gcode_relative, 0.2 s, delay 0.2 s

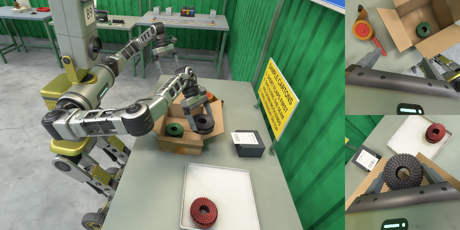R 551 -49 218, 45 -36 -82, -63 -78 -1, 97. L 357 298 274, 34 -28 -90, -65 -76 0, 110. Base. Camera 495 -676 753, -9 77 -63, 99 13 2

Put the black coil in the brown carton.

T1 G91 G1 X-13.5 Y15.8 Z-17.1 A-0.2 B0.0 C-1.9 S87.9
